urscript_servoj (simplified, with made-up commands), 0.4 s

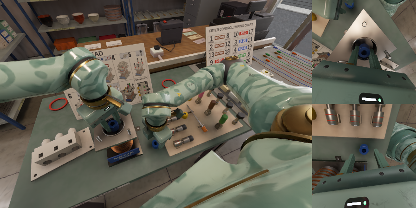R joints 79 45 -91 137 -147 109 144, 320 -152 60, 0 0 -100, -100 -6 0, 57. L joints 110 7 -100 101 -110 96 -99, 404 -32 164, 0 0 -100, -31 95 0, 29. Torso joints 292. Base. Camera 150 -42 517, 54 -35 -76, -54 -84 0
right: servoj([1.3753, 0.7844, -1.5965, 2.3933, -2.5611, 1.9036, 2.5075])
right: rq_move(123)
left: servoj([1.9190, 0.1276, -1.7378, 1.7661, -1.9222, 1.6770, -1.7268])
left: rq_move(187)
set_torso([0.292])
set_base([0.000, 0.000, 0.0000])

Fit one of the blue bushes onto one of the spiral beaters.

left: servoj([1.8994, 0.1278, -1.7515, 1.7685, -1.9369, 1.6586, -1.7155])
left: rq_move(254)
